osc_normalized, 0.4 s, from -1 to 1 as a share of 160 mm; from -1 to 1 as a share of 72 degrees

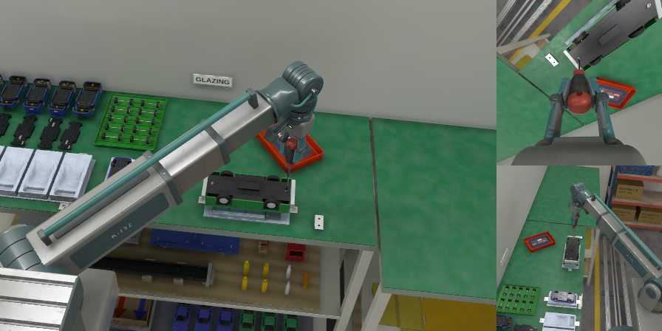R 493 -492 229, 0 0 -100, 57 82 0, 28. Base. Camera -562 -425 1337, 67 2 -74, 9 -99 5

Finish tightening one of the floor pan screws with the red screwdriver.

[0.016, -0.009, -0.007, 0.000, 0.002, -0.669, 0.52, 0.000, 0.000, 0.000]
